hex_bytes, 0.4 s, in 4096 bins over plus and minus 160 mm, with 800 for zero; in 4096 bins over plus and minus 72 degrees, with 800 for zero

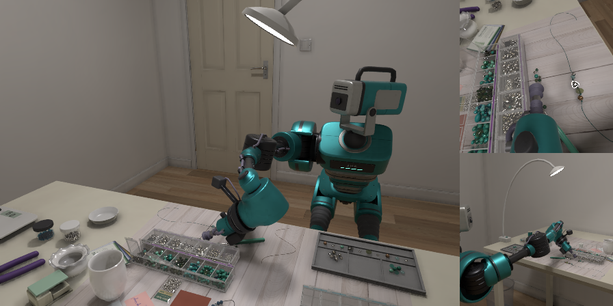R -65 409 585, -73 62 30, 38 0 93, 40. Camera 428, -1 33 94, 100 2 0

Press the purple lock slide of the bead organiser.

7CB7FF7E7800800800000
